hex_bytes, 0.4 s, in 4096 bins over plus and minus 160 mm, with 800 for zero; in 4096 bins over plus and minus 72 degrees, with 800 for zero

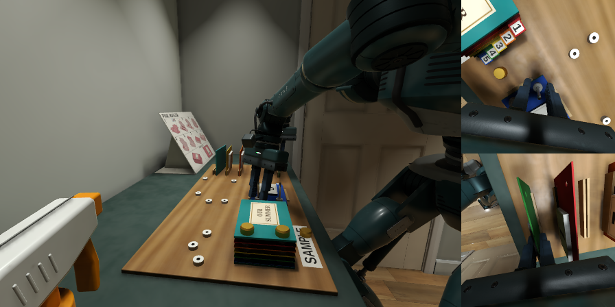R 181 185 779, -1 100 0, -99 -1 14, 8. L 69 214 508, -17 98 -13, -60 0 80, 27. Base. Camera 887, 0 21 98, 100 0 0

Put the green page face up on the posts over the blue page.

80E80573880D7FE7FEFFF7FA80B7507BC7F97C6C0A800800800
